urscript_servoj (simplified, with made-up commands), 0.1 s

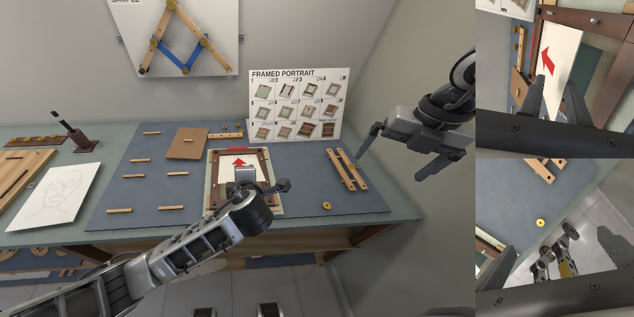R joints 99 83 -93 119 -86 94 -109, 349 -361 228, 0 0 -100, -57 -82 0, 110. L joints 21 3 -65 111 -27 -94 -31, 410 -35 114, 78 0 -62, -62 0 -78, 28. Torso joints 453. Base. Head -3 48. Camera 119 -5 525, 67 -4 -74, -6 -100 0
right: servoj([1.7216, 1.4506, -1.6258, 2.0818, -1.5087, 1.6410, -1.8966])
right: rq_move(0)
left: servoj([0.3608, 0.0438, -1.1293, 1.9451, -0.4682, -1.6470, -0.5390])
left: rq_move(191)
set_torso([0.453])
set_base([0.000, 0.000, 0.0000])
set_head([-0.0603, 0.8372])

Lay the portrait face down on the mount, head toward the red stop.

left: servoj([0.3582, -0.0040, -1.0313, 1.8954, -0.2957, -1.7163, -0.6149])
